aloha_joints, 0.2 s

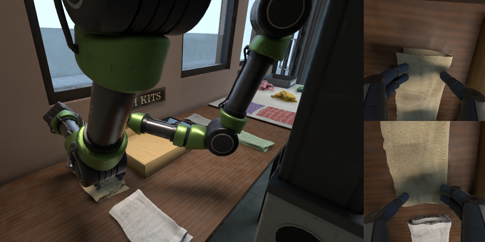R joints -32 9 92 32 -78 126, 458 85 43, 0 0 -100, -6 -100 0, 62, tips 0 -40 146, 12 39 146, -12 39 147. L joints -8 26 68 40 -89 95, 621 74 42, 3 0 -100, -6 -100 0, 62, tips 0 40 146, 12 -39 146, -12 -39 146. Torso joints 658. Base. Camera -102 370 546, 58 -71 -41, -76 -64 4
[-0.142, 0.450, 1.196, 0.693, -1.552, 1.659, 0.49, 0.000, 0.040, 0.146, 0.012, -0.039, 0.146, -0.012, -0.039, 0.146, -0.564, 0.159, 1.614, 0.560, -1.354, 2.194, 0.49, 0.000, -0.040, 0.146, 0.012, 0.039, 0.146, -0.012, 0.039, 0.147, 0.658, 0.000, 0.000, 0.000]

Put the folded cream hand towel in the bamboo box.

[-0.142, 0.458, 1.173, 0.693, -1.546, 1.649, 0.50, 0.000, 0.040, 0.146, 0.012, -0.039, 0.146, -0.012, -0.039, 0.146, -0.564, 0.157, 1.603, 0.562, -1.344, 2.187, 0.49, 0.000, -0.040, 0.146, 0.012, 0.039, 0.146, -0.012, 0.039, 0.147, 0.658, 0.000, 0.000, 0.000]
